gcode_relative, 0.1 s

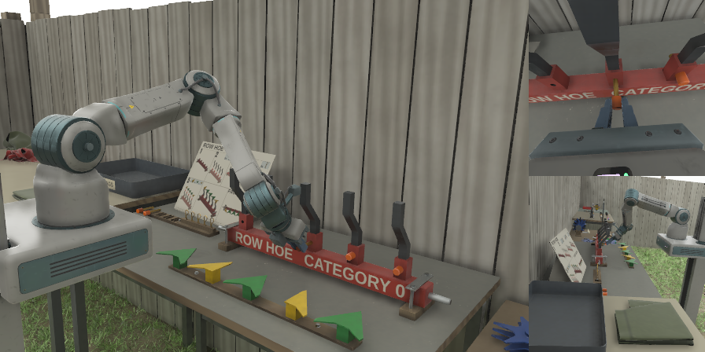R 547 -248 101, 70 0 -71, -1 -100 0, 16. Base. Camera -414 -930 552, 75 63 -22, 65 -76 2

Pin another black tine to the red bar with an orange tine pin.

G91 G1 X2.4 Y-0.1 Z0.0 A0.0 B0.0 C0.0 S0.2
